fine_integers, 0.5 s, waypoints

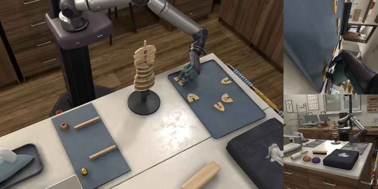R 554 331 903, -3 -81 -59, 100 -4 0, 6, tips 15 31 124, 15 61 125, 6 44 74, -10 40 66, -22 39 60. Base. Camera 1324 -360 1950, -56 34 -75, 50 86 1
55431,33051,90334,16884,16285,-8662,627,1457,3129,12442,1545,6147,12516,614,4365,7435,-981,4013,6613,-2165,3906,5978,0,0,0

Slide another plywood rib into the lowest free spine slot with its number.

56096,32937,92107,16865,16304,-8653,655,1552,3130,12441,1490,6261,12532,608,4341,7384,-962,4018,6574,-2145,3907,5984,-2,0,0
